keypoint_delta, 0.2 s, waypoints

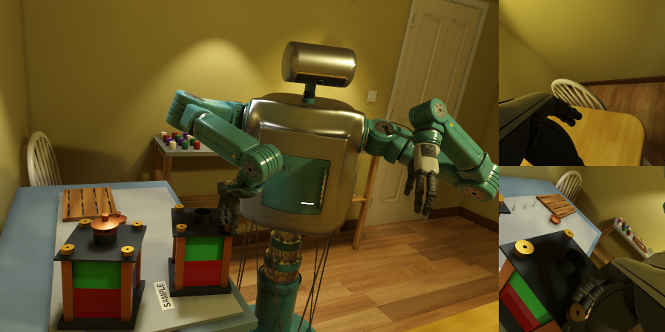R -5 404 801, 1 100 0, -40 1 92, 25, tips 15 26 125, 24 67 126, 7 67 126. L 433 284 801, 0 100 0, 16 0 99, 96, tips 15 12 123, 21 -106 124, 4 -106 125. Base. Camera 1384, 3 29 96, 99 -11 0

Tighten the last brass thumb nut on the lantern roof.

R501499499504501511490500492t499500500i500500500m500501500 L500500500 B500500500
